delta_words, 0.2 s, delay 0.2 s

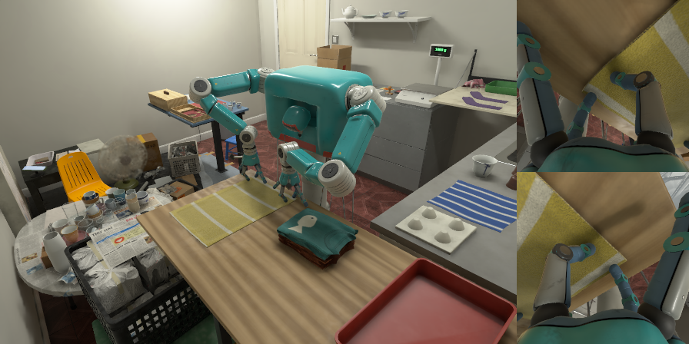R -82 744 1373, -1 100 0, 78 1 63, 31, tips 0 -22 123, 96 0 109, 0 22 123, -96 0 109. L 80 745 1173, 0 100 0, -78 0 -63, 31, tips 0 22 123, 94 0 111, 0 -22 123, -96 0 108. Base. Camera 760, -3 46 89, 100 7 0

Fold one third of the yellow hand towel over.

R left 3 down 3 near 2 cw 1 close 16t500510500i500500501m500492500r500500500 L left 2 down 4 near 3 tipright 1 close 13t500493500i503500497m500507500r500500500 B500500500
